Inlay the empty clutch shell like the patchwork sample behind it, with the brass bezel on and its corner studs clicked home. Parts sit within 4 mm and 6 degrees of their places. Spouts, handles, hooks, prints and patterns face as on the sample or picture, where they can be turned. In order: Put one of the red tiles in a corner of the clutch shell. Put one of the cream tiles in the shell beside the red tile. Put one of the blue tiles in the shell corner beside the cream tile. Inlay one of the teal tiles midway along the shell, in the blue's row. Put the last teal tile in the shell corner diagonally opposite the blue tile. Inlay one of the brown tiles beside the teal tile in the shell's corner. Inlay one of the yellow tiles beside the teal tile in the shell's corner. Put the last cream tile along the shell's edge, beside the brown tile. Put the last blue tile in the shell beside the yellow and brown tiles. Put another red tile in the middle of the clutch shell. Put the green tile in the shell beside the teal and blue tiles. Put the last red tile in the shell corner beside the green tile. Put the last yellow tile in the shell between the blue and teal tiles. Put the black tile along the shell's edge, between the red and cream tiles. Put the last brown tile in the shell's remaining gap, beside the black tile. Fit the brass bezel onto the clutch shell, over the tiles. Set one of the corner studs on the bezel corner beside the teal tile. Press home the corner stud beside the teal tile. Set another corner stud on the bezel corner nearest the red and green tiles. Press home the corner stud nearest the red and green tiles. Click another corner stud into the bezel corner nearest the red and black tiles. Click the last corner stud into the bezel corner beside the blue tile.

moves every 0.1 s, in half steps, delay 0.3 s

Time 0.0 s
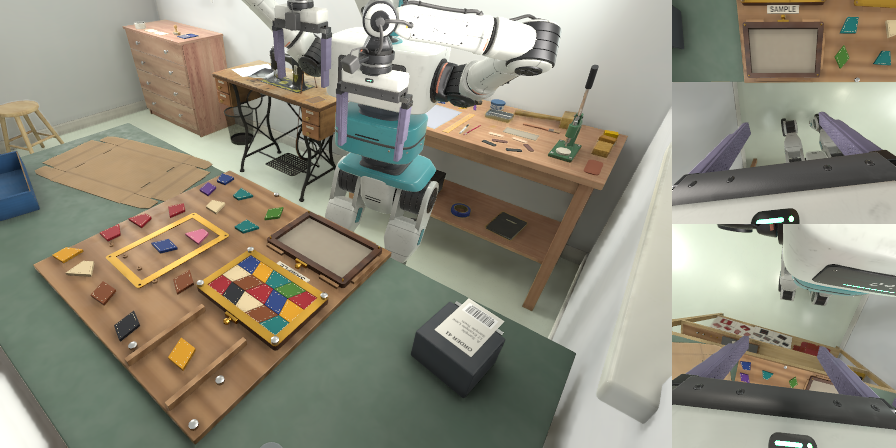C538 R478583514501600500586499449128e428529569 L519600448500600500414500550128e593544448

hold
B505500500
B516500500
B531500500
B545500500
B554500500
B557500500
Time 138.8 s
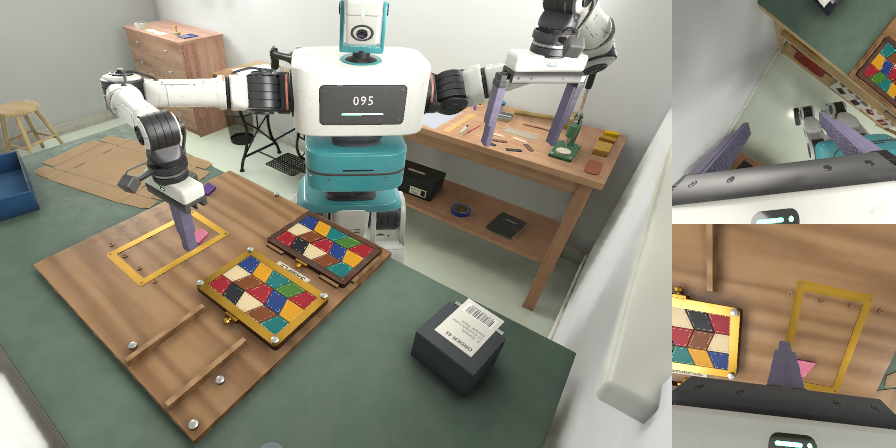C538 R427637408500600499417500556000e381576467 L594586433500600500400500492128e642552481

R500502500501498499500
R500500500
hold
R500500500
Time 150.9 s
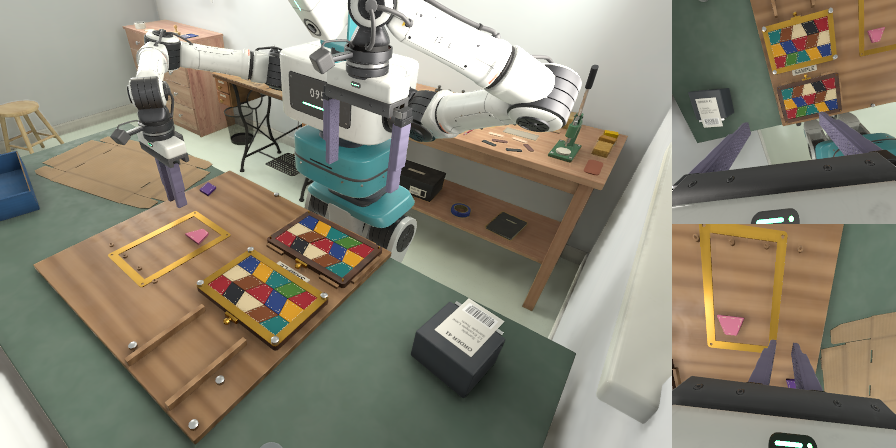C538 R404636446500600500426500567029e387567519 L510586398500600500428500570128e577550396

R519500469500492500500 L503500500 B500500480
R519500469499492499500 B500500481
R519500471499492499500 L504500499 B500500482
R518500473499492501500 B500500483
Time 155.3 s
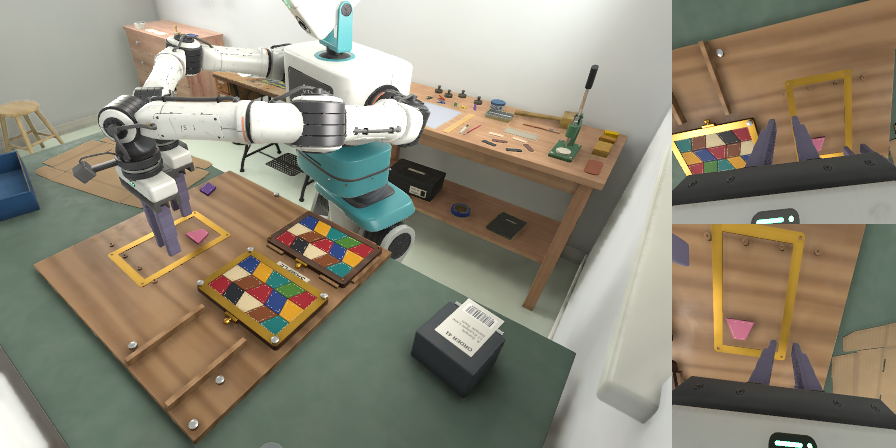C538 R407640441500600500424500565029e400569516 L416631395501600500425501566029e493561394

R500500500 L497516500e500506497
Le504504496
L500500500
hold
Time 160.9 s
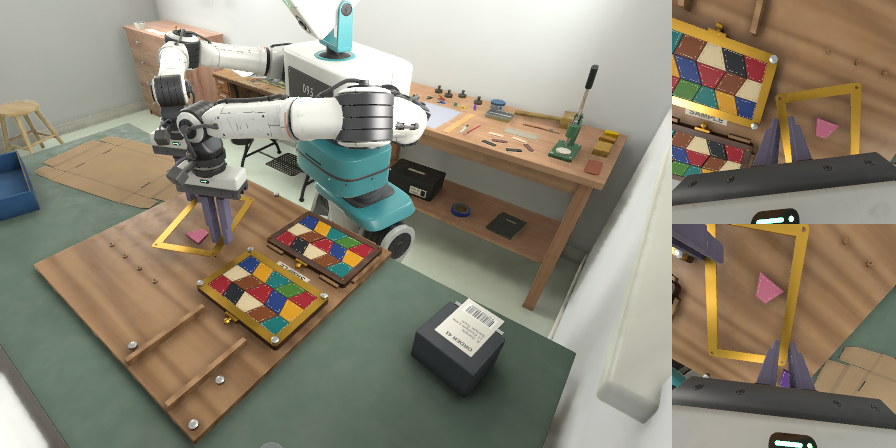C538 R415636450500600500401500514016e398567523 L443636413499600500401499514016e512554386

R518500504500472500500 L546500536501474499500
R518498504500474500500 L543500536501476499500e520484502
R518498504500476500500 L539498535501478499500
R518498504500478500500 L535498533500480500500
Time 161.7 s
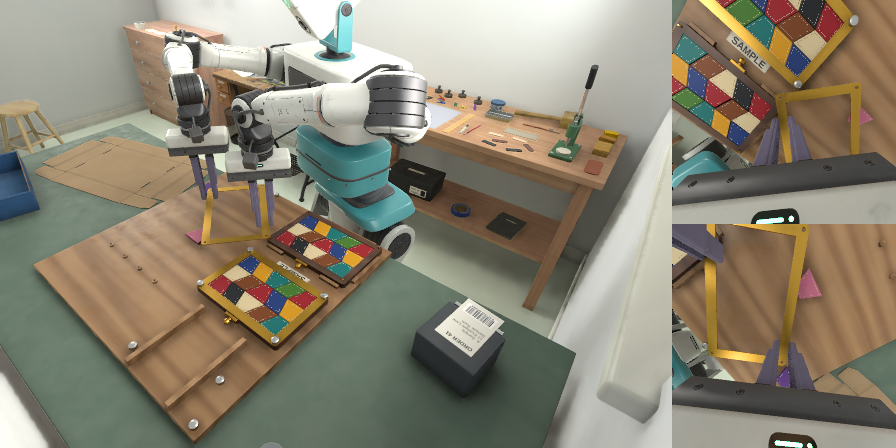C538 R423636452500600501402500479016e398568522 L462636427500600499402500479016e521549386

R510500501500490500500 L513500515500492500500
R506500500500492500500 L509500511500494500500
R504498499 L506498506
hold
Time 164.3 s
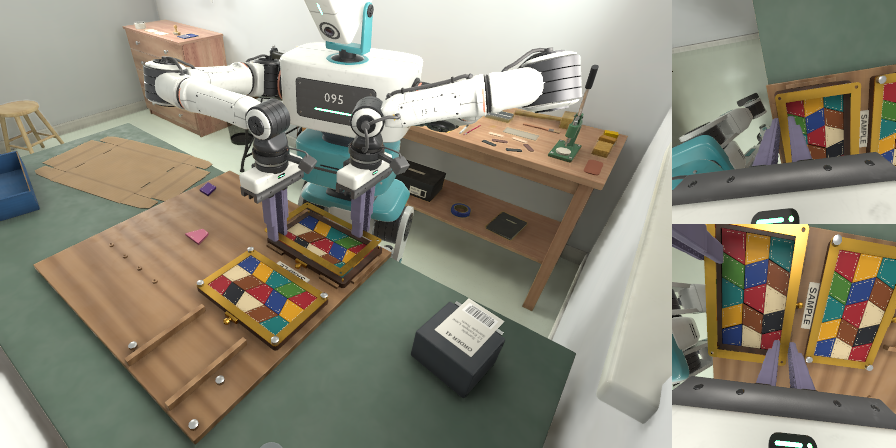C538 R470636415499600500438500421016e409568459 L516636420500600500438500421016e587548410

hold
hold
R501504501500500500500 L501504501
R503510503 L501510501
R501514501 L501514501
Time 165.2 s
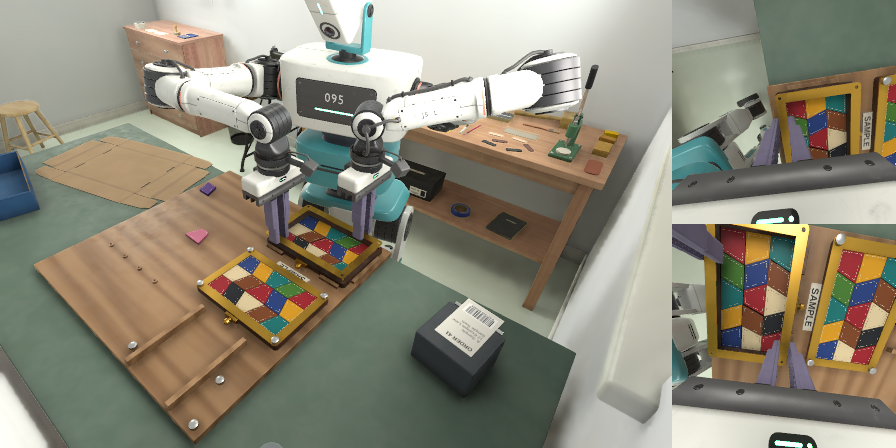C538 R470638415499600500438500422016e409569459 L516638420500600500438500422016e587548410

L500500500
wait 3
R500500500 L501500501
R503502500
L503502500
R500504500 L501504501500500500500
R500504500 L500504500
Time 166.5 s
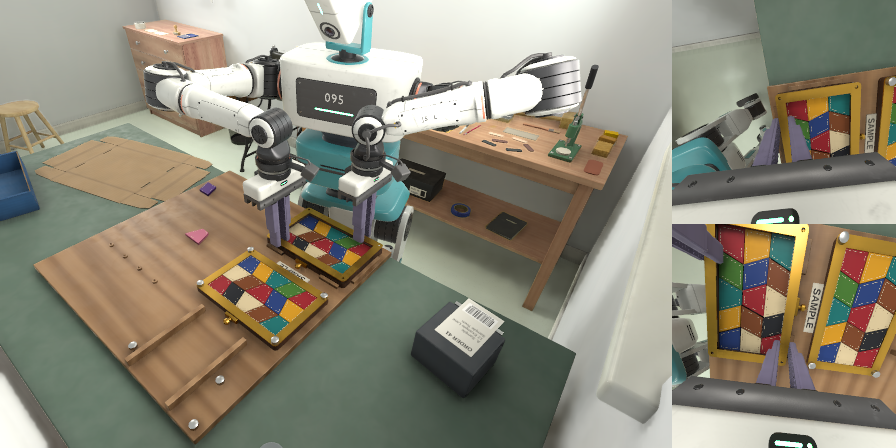C538 R470640415500600500438500422016e409570458 L516640420500600500438500422016e586550409

R500502500 L500502500
R500502500500500500513 L500502500500500500513
hold
hold
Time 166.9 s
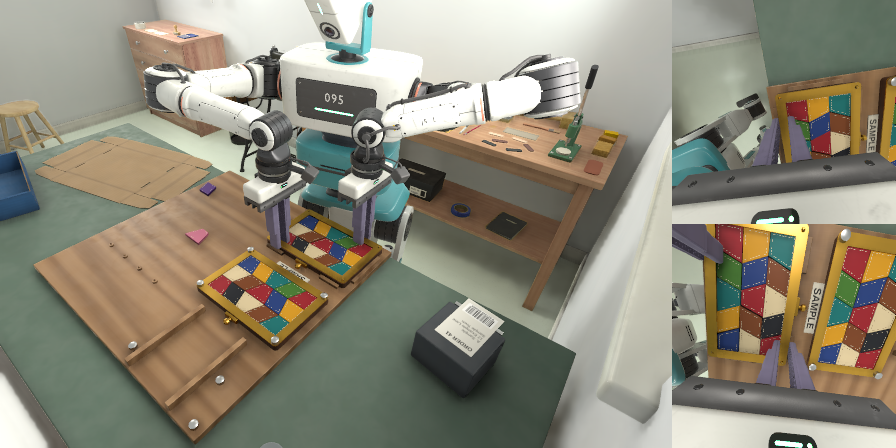C538 R470641415500600500438500422016e409571458 L516641420500600500438500422016e586550409

hold
hold
hold
hold
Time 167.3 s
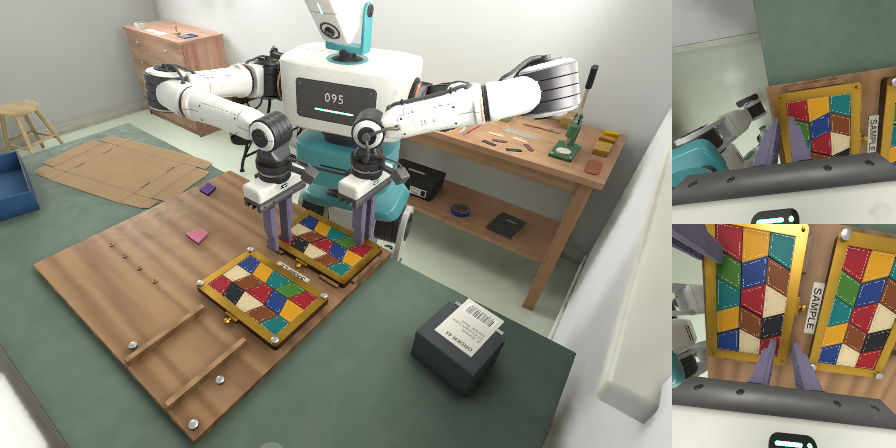C538 R470642415500600500438500422029e409571458 L516642420500600500438500422017e586550409

hold
L500480500
L501458501500502500500
L504432499499516501500
L510416496500530500500
L520410491500540500500e533484526
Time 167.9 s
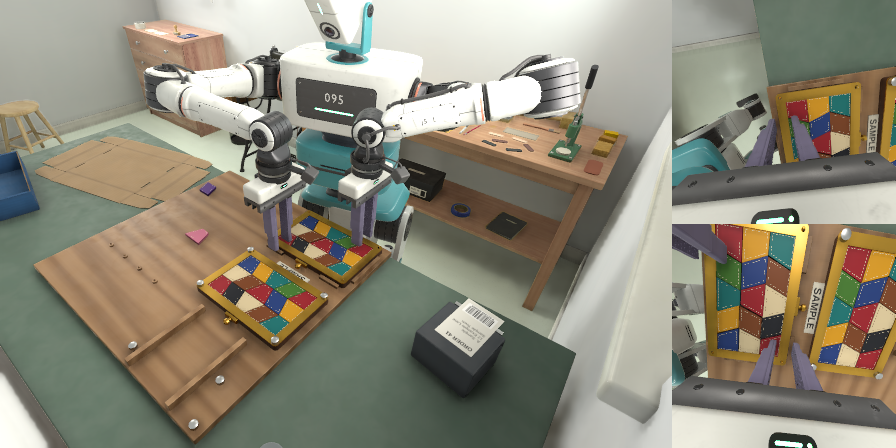C538 R470642415500600500438500422029e409571458 L516640420500600500438500422029e587550409

L525412488500548500500e536488526
L529414487500552500500
L531418488501556499500
L532422487500558497500
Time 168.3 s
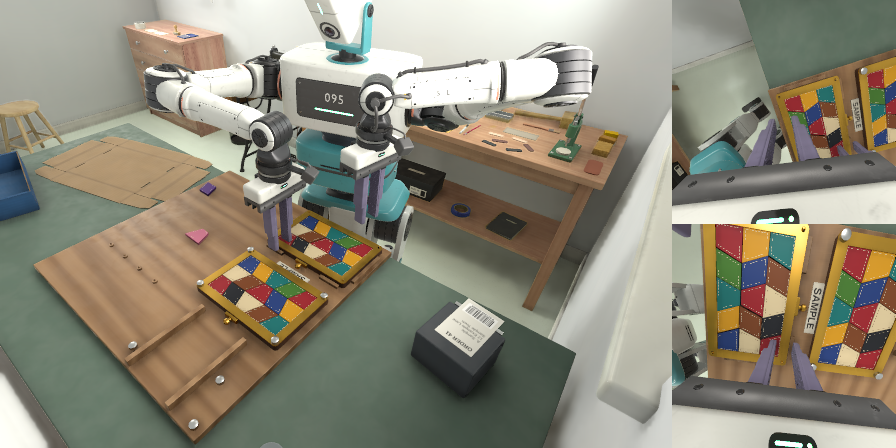C538 R470642415500600500438500422029e409571458 L519621419499600500421499439029e595546415

L535424484500558497500
L544428481499556499500
L553436476500556500500
L565446473501554499500e534514516
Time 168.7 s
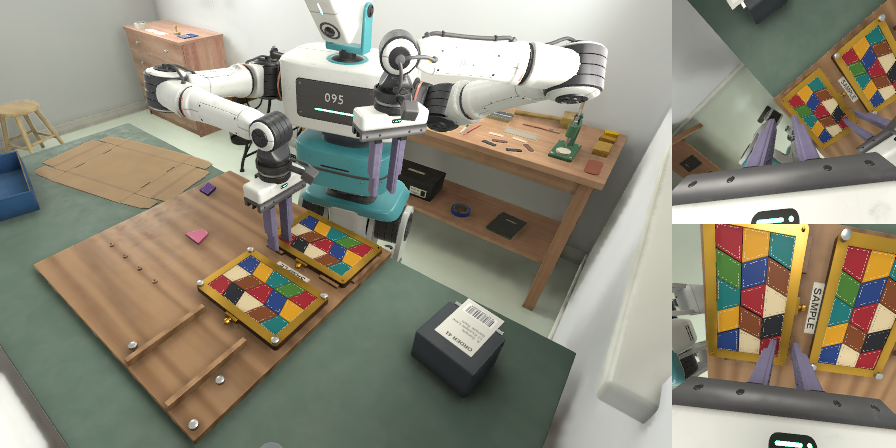C538 R470642415500600500438500422029e409571458 L525605417499600500404499472029e600546418

L570456470500550497500e536516518
L567470471499540499500e533522515
L560484472499530499500e529518516
L545494479500520497500e523510517
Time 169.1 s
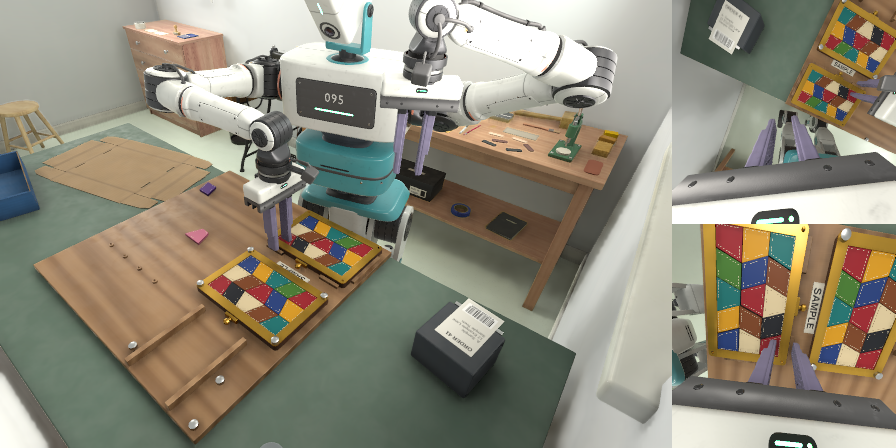C538 R470641415500600500438500422029e409571458 L538589411499600500402499518029e609550422

L528498488499512499500e514502514
L514500494
hold
hold
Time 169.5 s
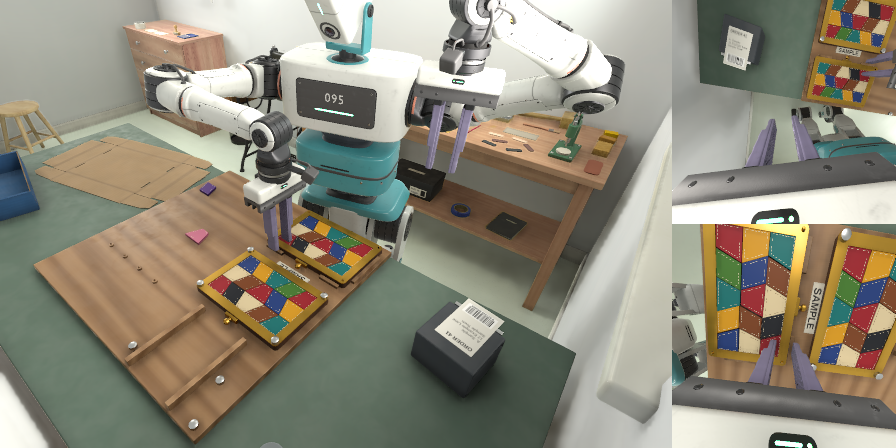C538 R470642415500600500438500422029e409571458 L550586405499600500407499537029e614553425

hold
hold
R500476500
R499450501
R493418504
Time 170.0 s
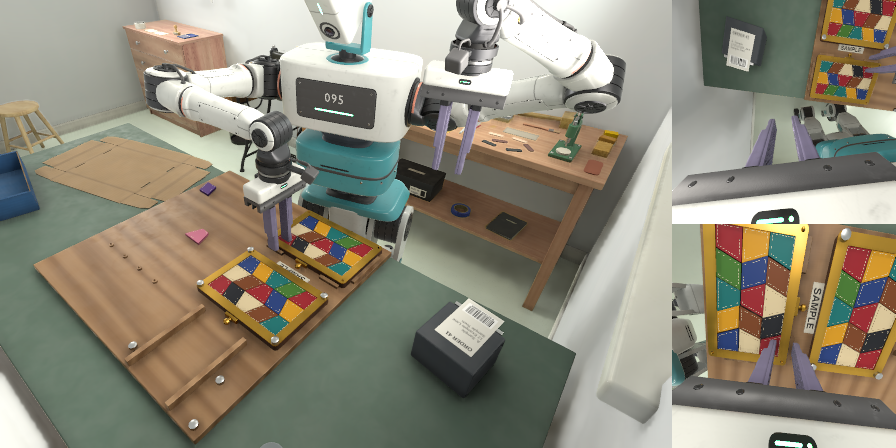C538 R470642415500600500438500422029e409571458 L551586405500600500408500538029e615553425

R487394510
R474384522
R455394535
R432426554
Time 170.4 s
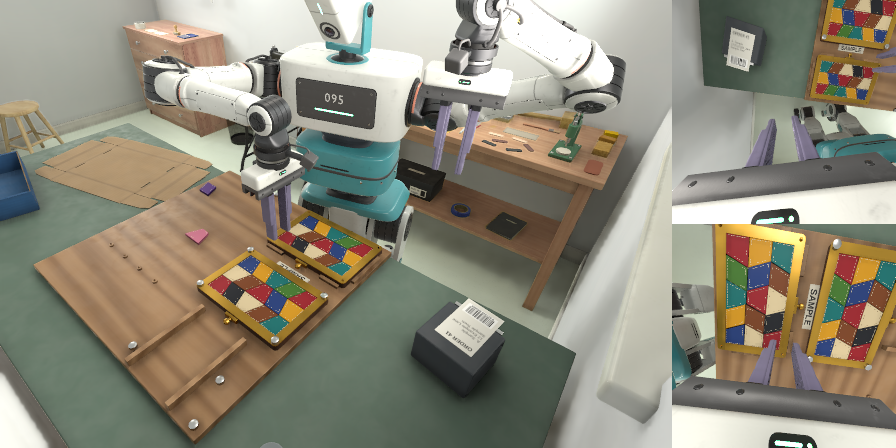C538 R469631416500600500438500422029e409566459 L551586405500600500408500538029e615553425

R412460568500500500500
R401484577e420504589
R401496577e424516593
R412502568e439520586
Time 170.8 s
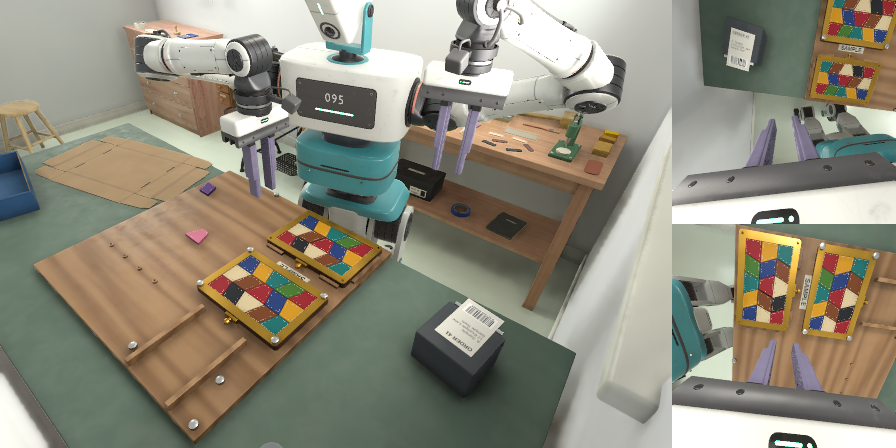C538 R458609425500600500438500422029e398557473 L551586405500600500408500538029e615553425

R426504556e453518577
R448502539
R469502526 L500500500
R486502512
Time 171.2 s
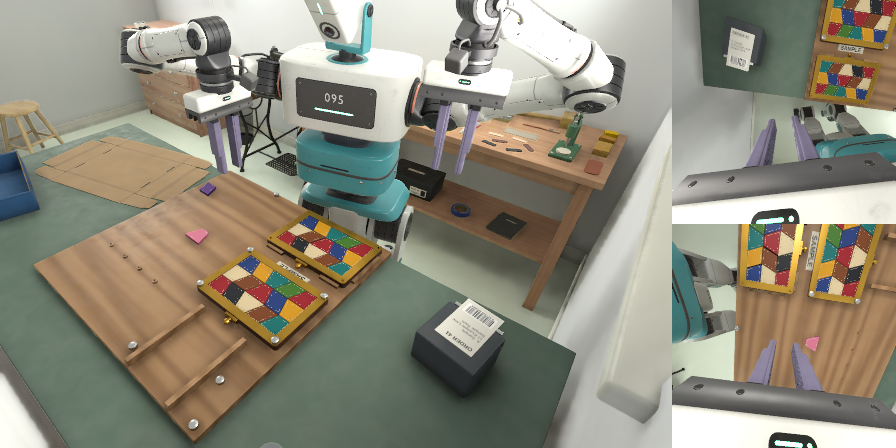C538 R440607439500600499438499422029e386560489 L551586405500600500408500538029e615553425

hold
hold
hold
R500500500
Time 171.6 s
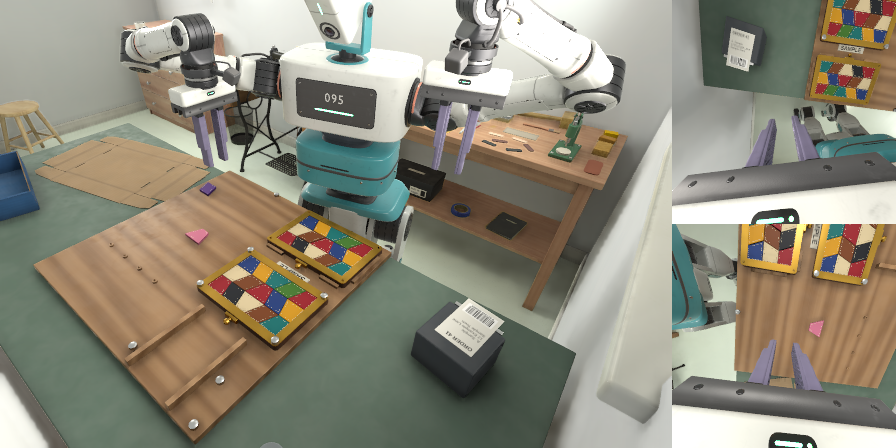C538 R432608446500600499438499422029e382562497 L551586405500600500408500538029e615553425

B500500504
B500500511
B500500520
B500500528
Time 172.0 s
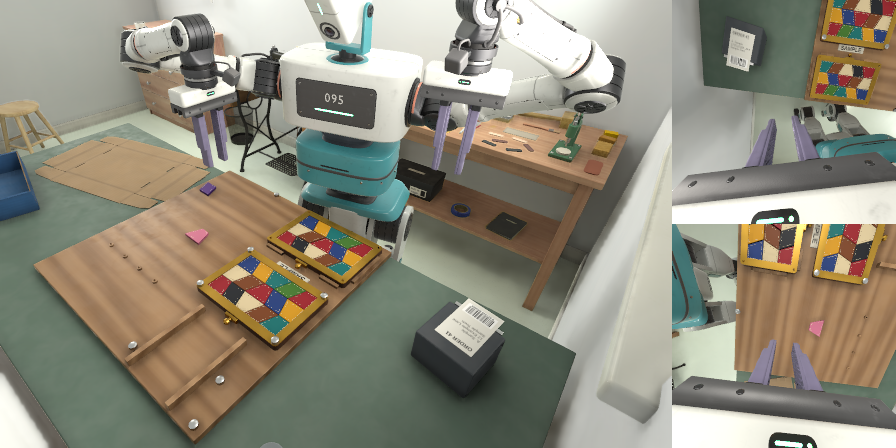C538 R432608446500600500438500422029e382562497 L551586405500600500407500538029e615553426

R501500499 B500500535
L501500501 B500500543
B500500550
B500500556
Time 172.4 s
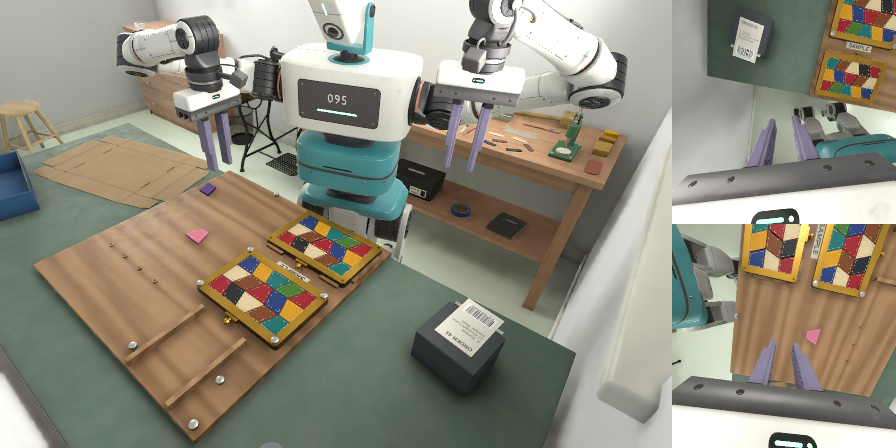C538 R437608440500600500443500418029e383562490 L558586408500600500405500532029e619553431

R500500500500498500500 B500500562
B500500567
B500500571
R503500500 L501500501 B500500575
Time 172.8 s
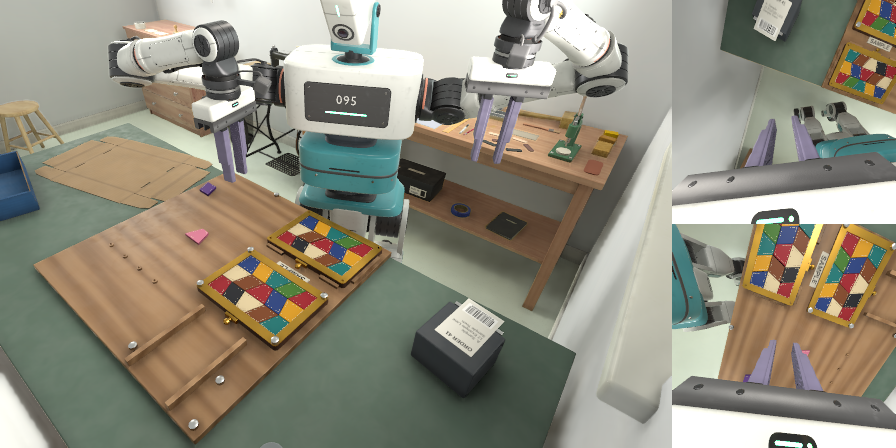C538 R451608428500600500460500409029e389562465 L576586418500600499401500514029e633553453

B500500579
B500500581
B500500582
L500500500 B500500582
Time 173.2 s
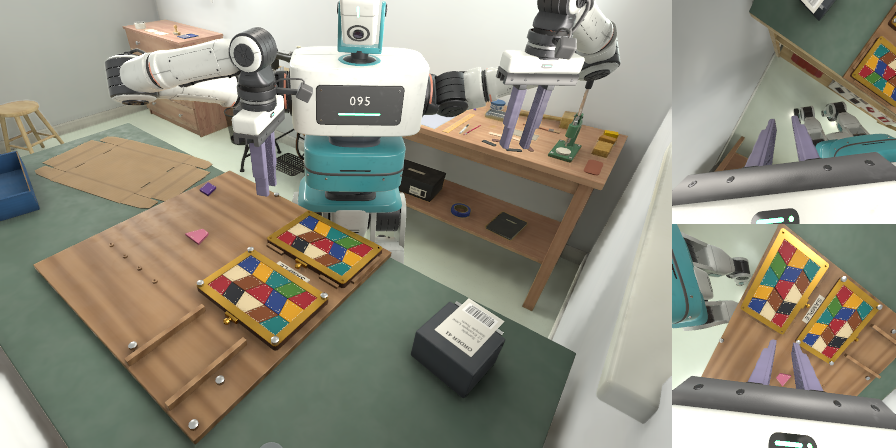C538 R468608417500600500478500402029e399562445 L593586432500600499400500495029e640553474

B500500582
B500500582
B500500580
B500500577
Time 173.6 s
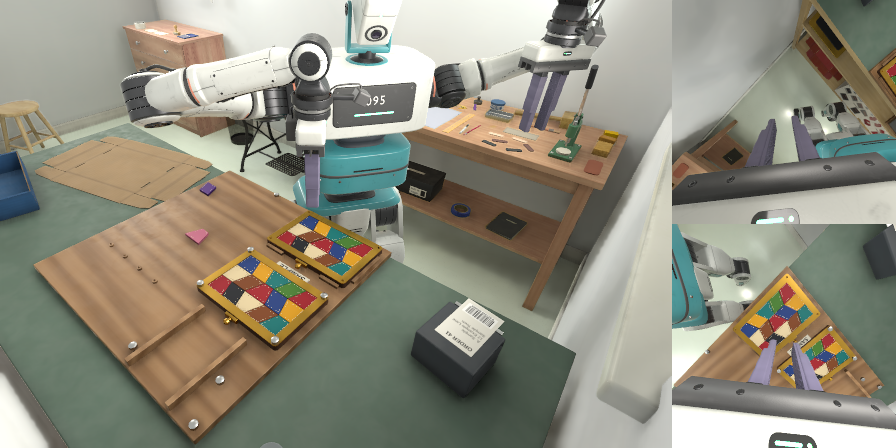C538 R496608408500600500506500400029e424562413 L611586457500600499406500467029e645553515

L500500500 B500500573
B500500569
B500500564
B500500559
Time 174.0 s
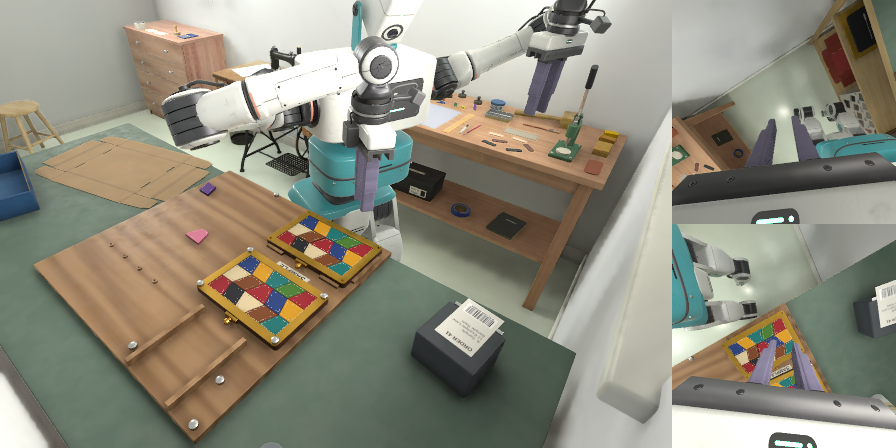C538 R517608407500600500527500404029e443562398 L620586479500600499415500448029e642553539

R499500499 B500500553
B500500546
B500500539
L500500497 B500500532
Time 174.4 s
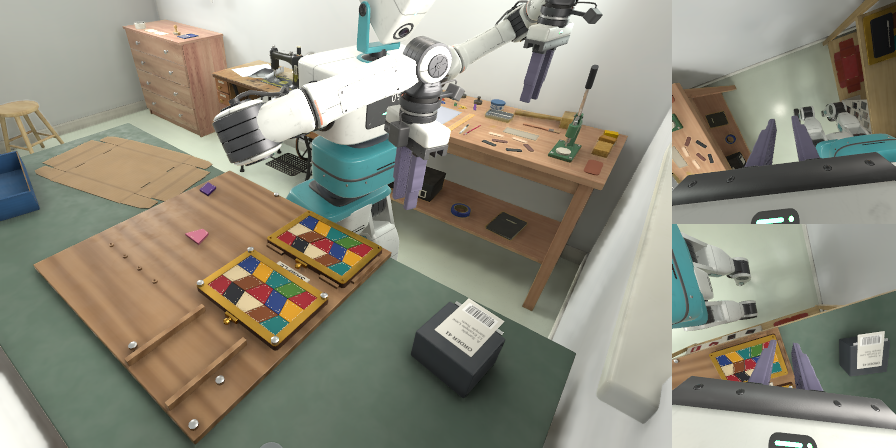C538 R537608410500600500545500411029e467562387 L624586500500600499426500433029e634553564

B500500524
R497500500 B500500515
R497500500500502500500 L499500499 B500500507
B506500502
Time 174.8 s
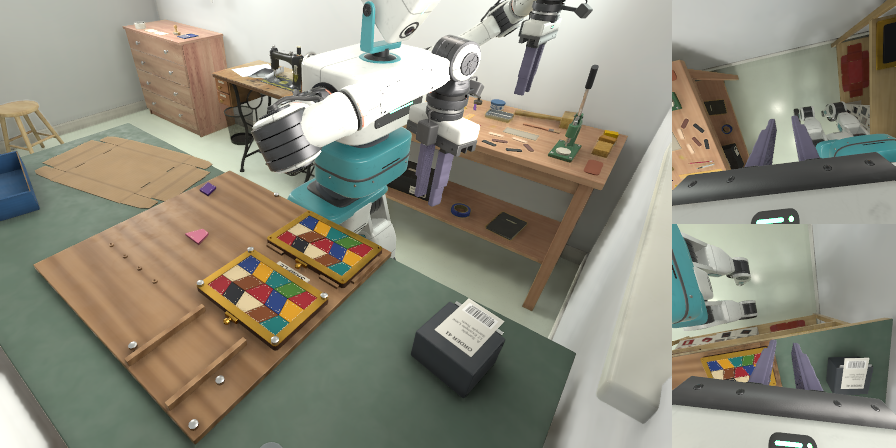C538 R548608413500600500555500416029e482562382 L624586512500600499434500425029e626553578

B518500500
L503502497501500501500 B530500500
L507502496 B533500500
B523500501
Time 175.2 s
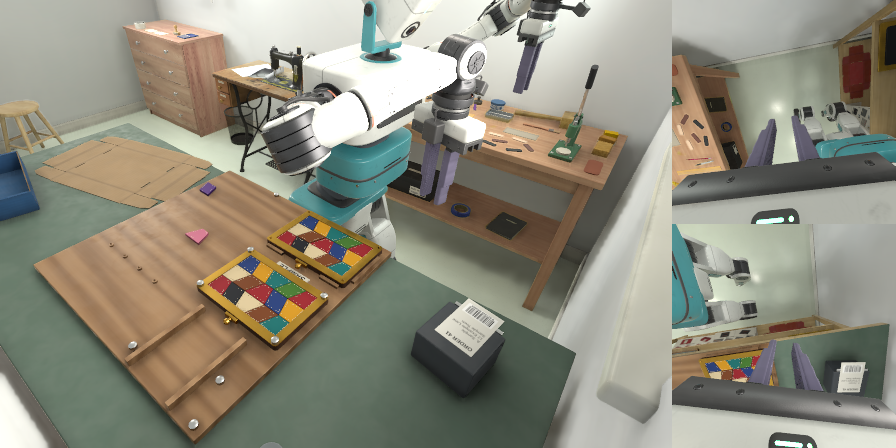C538 R550607413500600499556499417029e486562381 L625586513501600499436500424029e625553581

B508500497
B499500485
L494498503 B497500467
R499500496 B499500452
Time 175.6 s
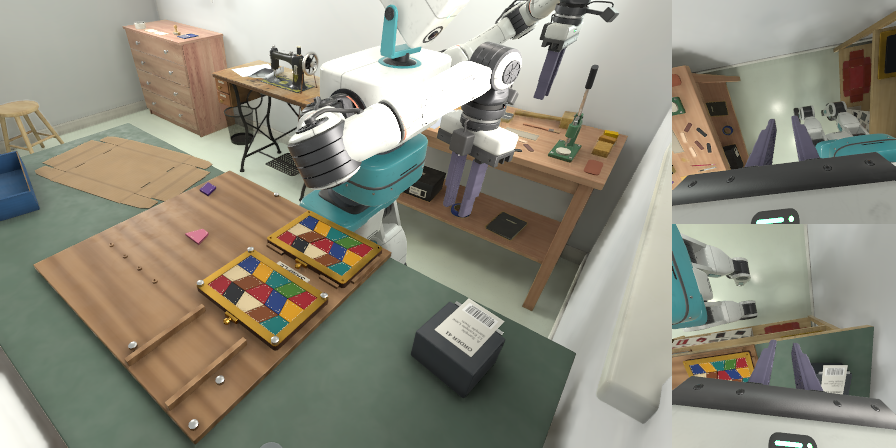C538 R560608405500600500555500417029e495562373 L635586505499600500435500424029e635553572

L500502494 B500500441
L500500497 B500500436
B500500437
B501500445
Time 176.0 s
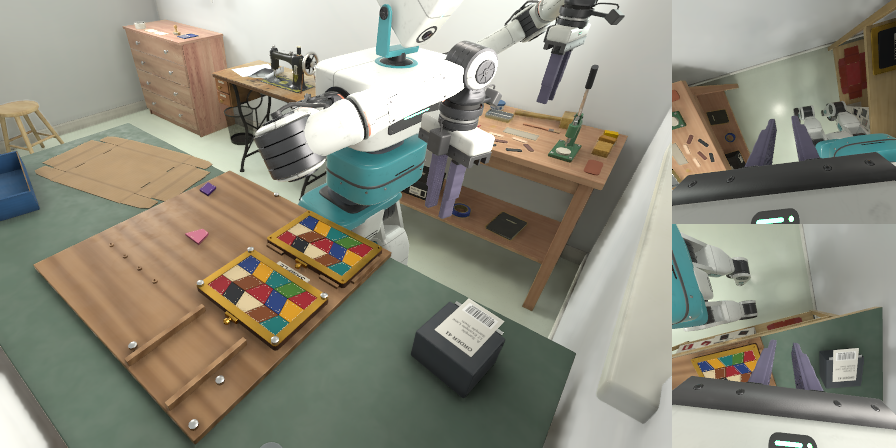C538 R546608401500600500544500410029e478562378 L633586491500600500426500433029e642553557

B501500457
B500500473
R501500501 L500500503
hold
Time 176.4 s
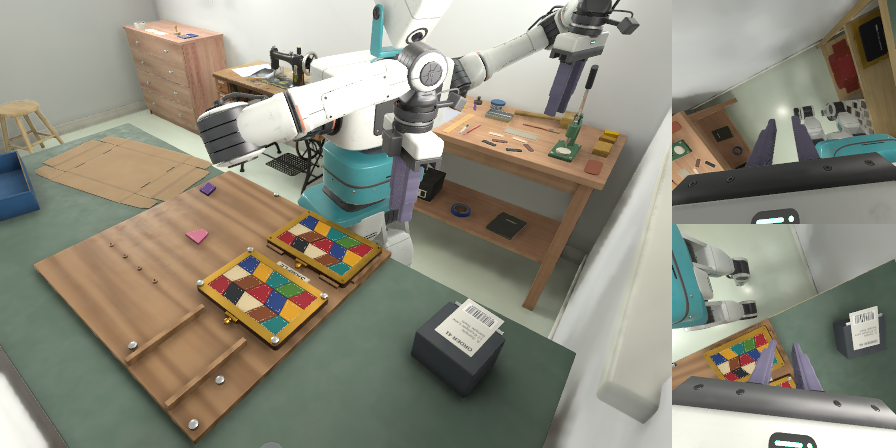C538 R528608399500600500528500404029e458562387 L630586472500600500416500446029e650553536

hold
hold
hold
R500500500
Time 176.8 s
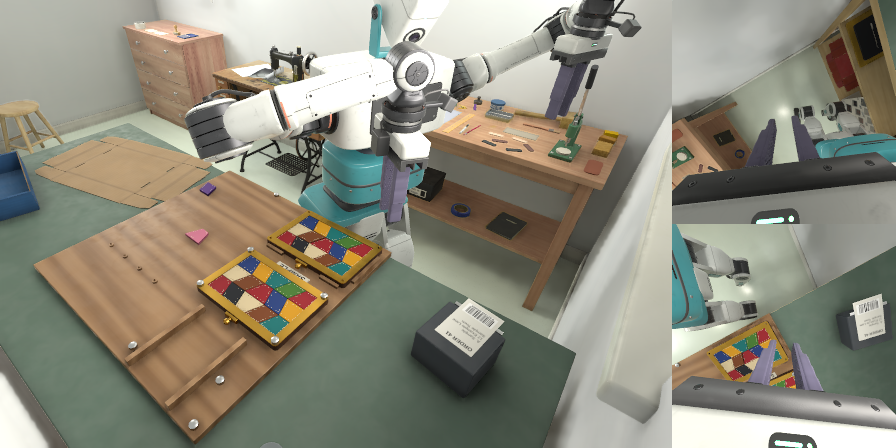C538 R527608399500600500527500404029e456562388 L629586471500600500415500448029e651553534

L501500501
hold
hold
R487504485
R471510467
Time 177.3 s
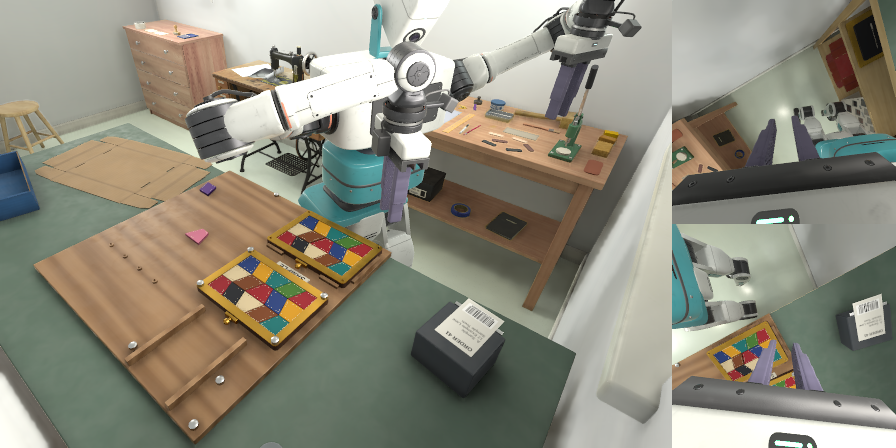C538 R527608399500600500527500404029e456562388 L629586471500600500415500448029e651553534

R448516444
R432518426
R425522416
R424522412
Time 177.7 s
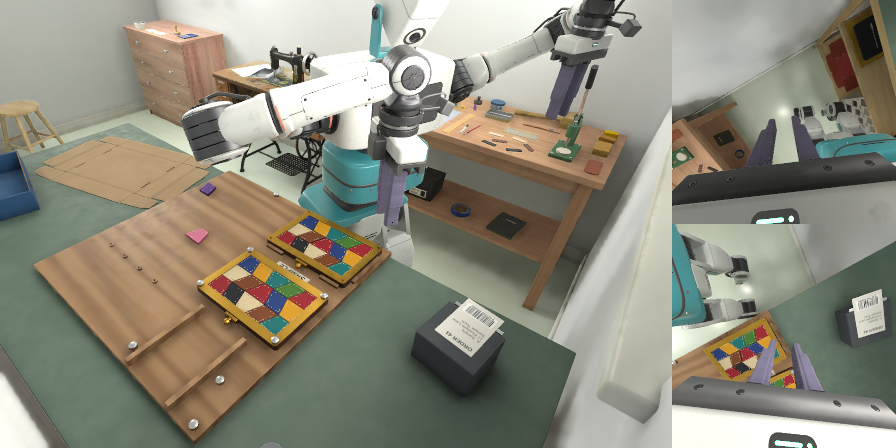C538 R524609395500600500527500404029e453564389 L630586471500600500415500448029e651553534

R422524411500498500500
R421524412e452518526
R421524412
R422522411
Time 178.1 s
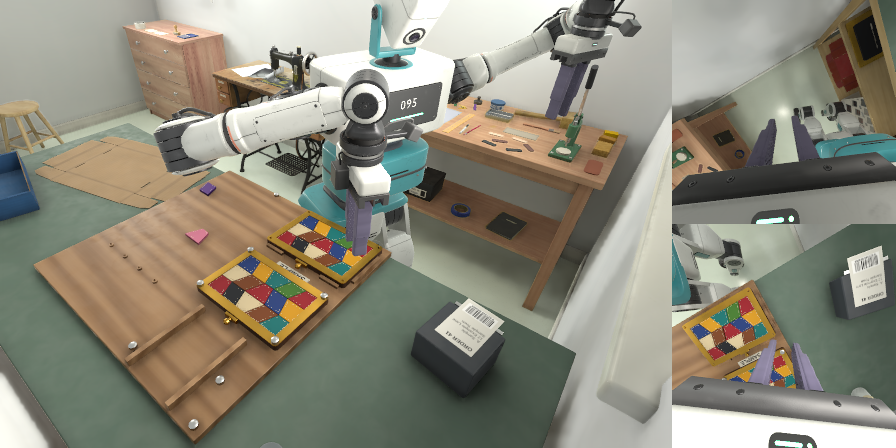C538 R508613378500600500527500404029e439571393 L630586471500600500415500448029e651553534

R422522411
R422522411
R425524411
R425524411
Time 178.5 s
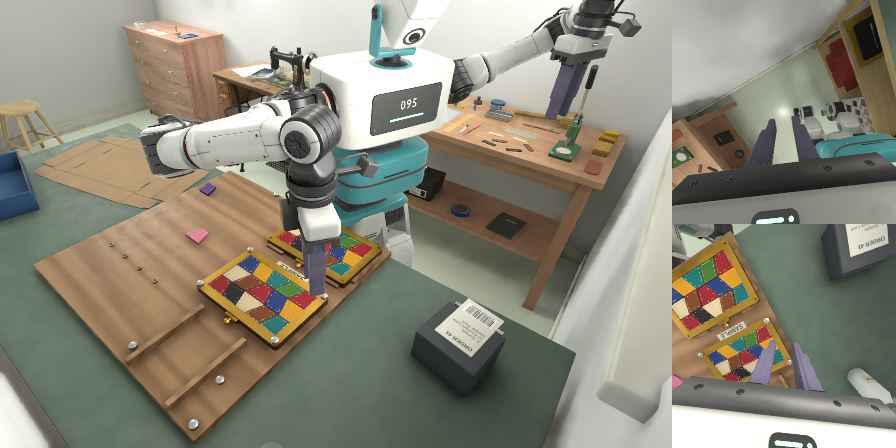C538 R488619357501600501528501404029e430576399 L630586471500600500415500448029e651553534

R425526411499498501500
R425528411
R426534412e532494478
R431540416
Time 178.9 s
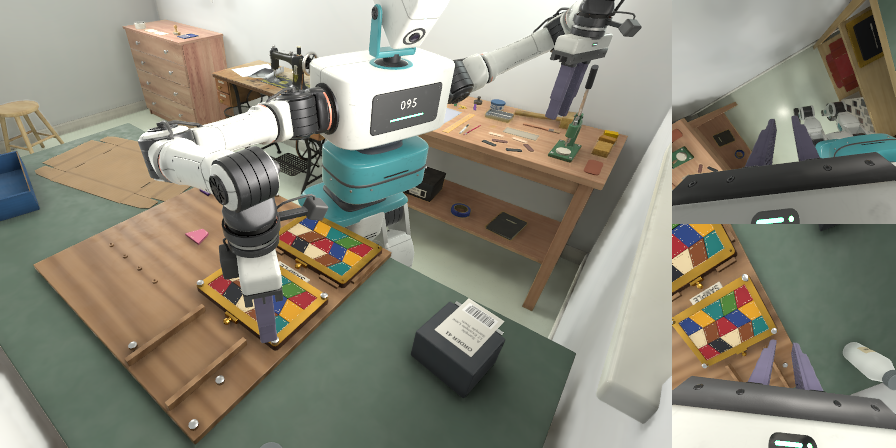C538 R470624338500600501528501404029e431578398 L630586471500600500415500448029e651553534

R445546430
R461548448
R480540469
R496528487
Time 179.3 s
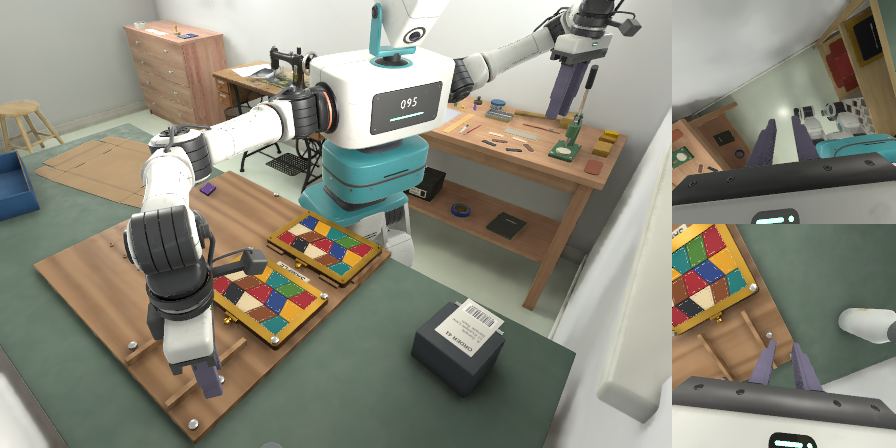C538 R456631323500600501528501404029e437577393 L629586471500600500415500448029e651553534

R501516496497500500500
hold
hold
hold
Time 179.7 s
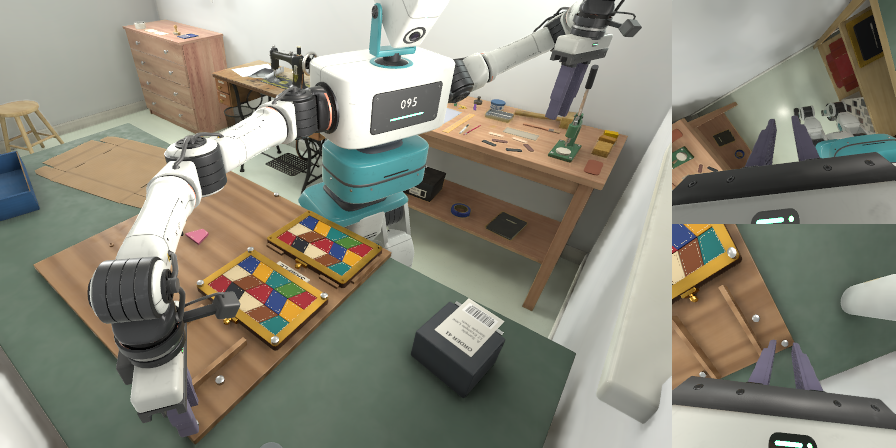C538 R450640316500600501528501404029e443579390 L630586471500600500415500448029e651553534

hold
R503508500
R504518499
R501522499
R501516499
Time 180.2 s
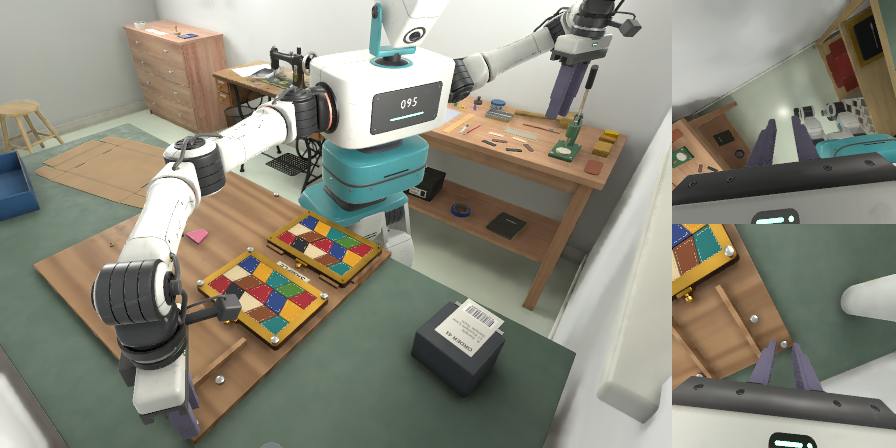C538 R450640316500600500528500404029e442580390 L630586471500600500415500448029e651553534

R500508500
hold
hold
R500500500500500500471
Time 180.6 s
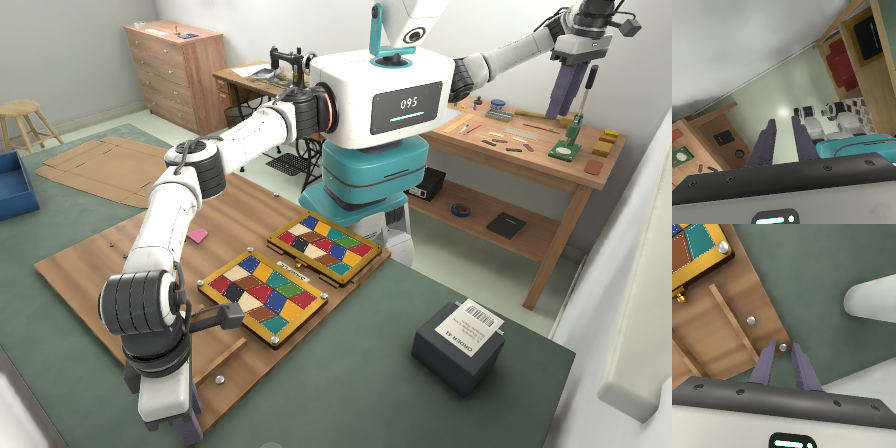C538 R450644316500600500528500404029e442581390 L630586471500600500415500448029e651553534

hold
hold
hold
hold
hold
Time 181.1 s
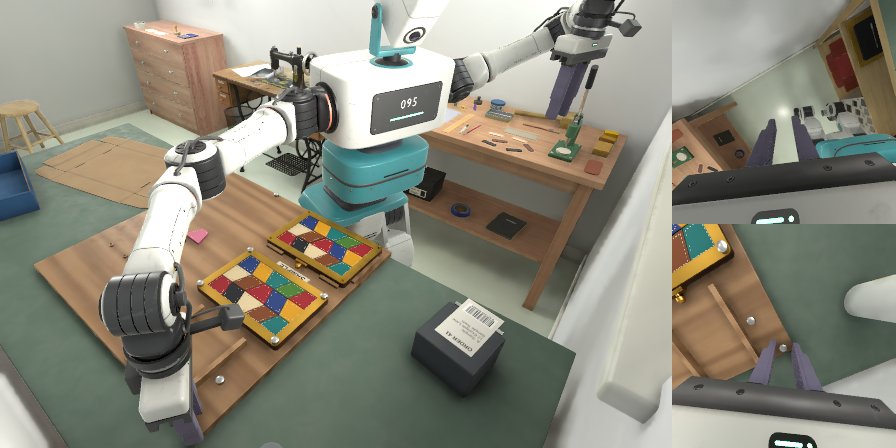C538 R450644316500600500528500404017e442581390 L630586471500600500415500448029e651553534

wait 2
R503480503
R509460511
R528454538
R548460566
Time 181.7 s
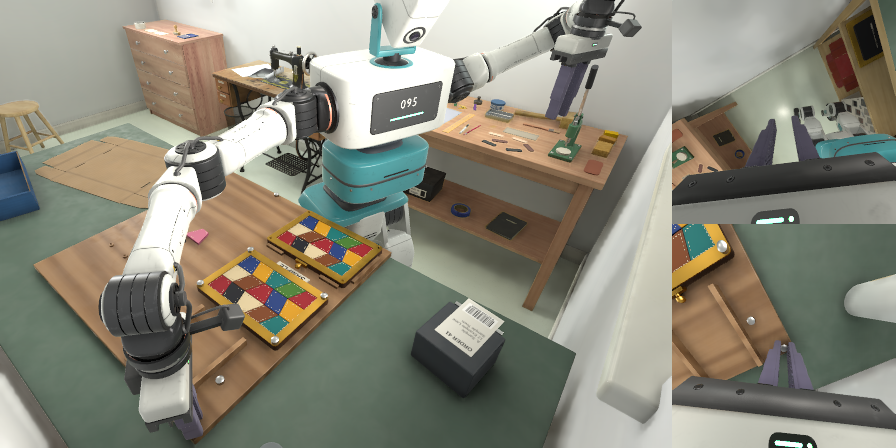C538 R450644316500600500528500404013e442581390 L630586471500600500415500448029e651553534

R562474585
R570490595
R572500601
R574502602
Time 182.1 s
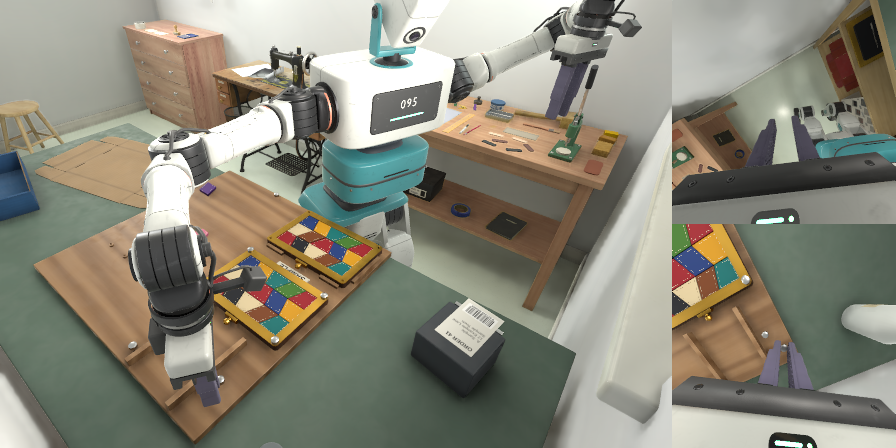C538 R458635325500600499528499404013e435579395 L629586471500600500415500448029e651553534

R574502602
R574500602
R575500603
R575502603503500500500e506494497
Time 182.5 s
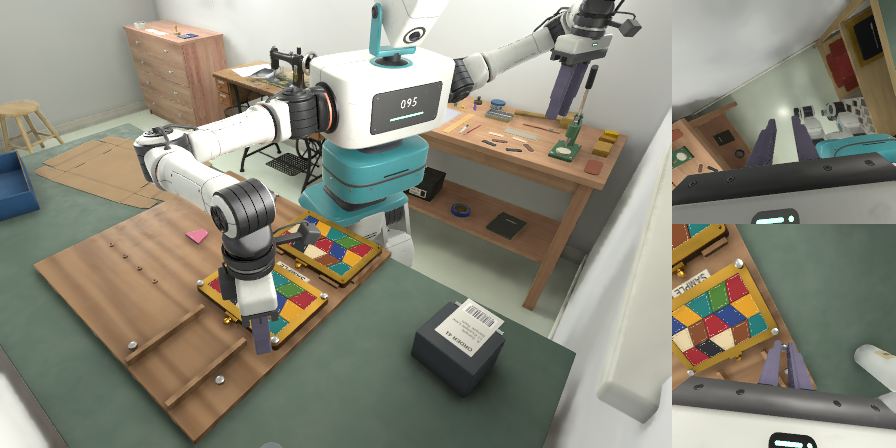C538 R474635346500600499528499404013e426581402 L630586471500600500415500448029e651553534

R575502601e514490488
R572502598
R567506589
R555510575
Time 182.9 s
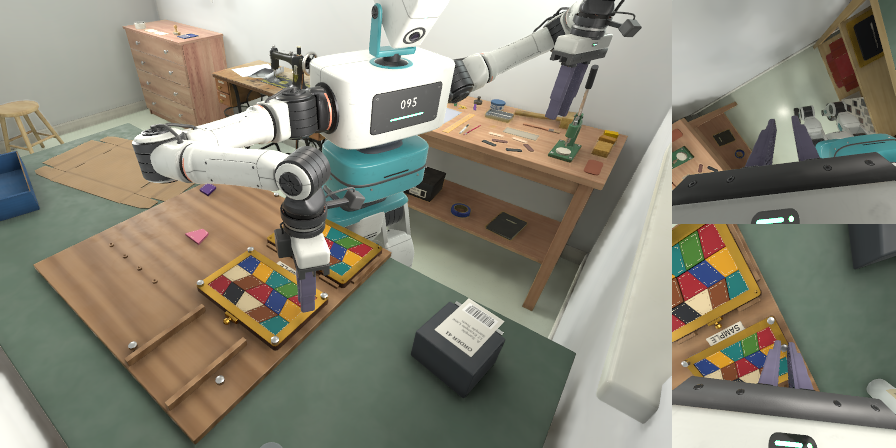C538 R490635368499600499528499404013e425581403 L630586471500600500415500448029e651553534

R538516550
R520520525
R507516510
hold
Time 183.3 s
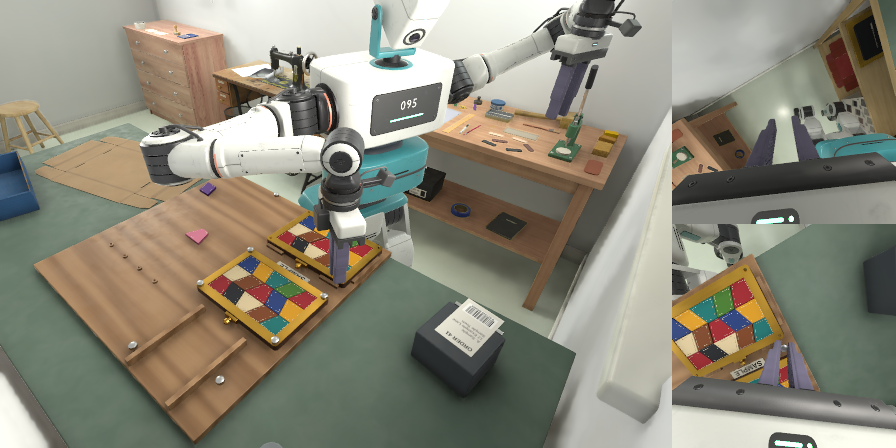C538 R504636385499600499529500404013e430579398 L630586471500600500415500448029e651553534

hold
hold
hold
hold
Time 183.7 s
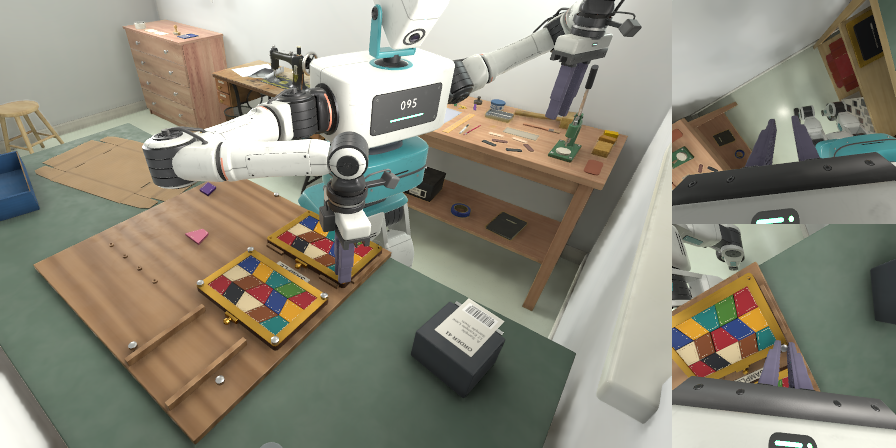C538 R505639387500600500528500404013e431580397 L630586471500600500415500448029e651553534

hold
R503502500
R504504501
R501508501
R500510500
R500510500
R500510500
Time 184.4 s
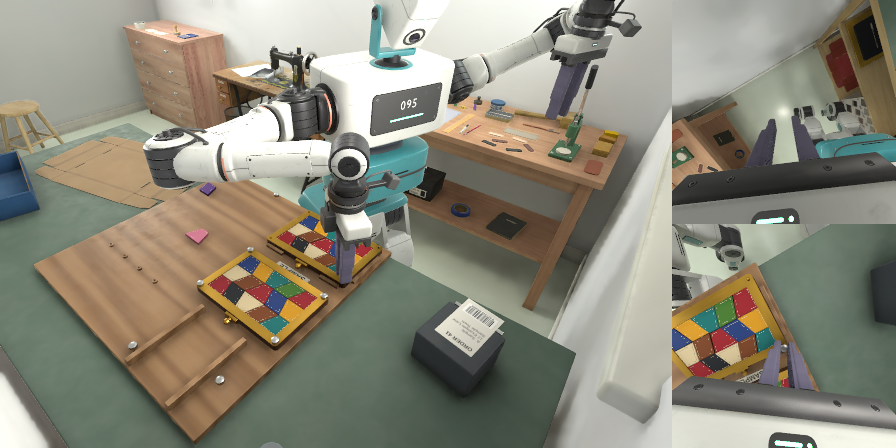C538 R506639387500600500528500404013e432580397 L630586471500600500415500448029e651553534

R500510500
R500514500
hold
hold
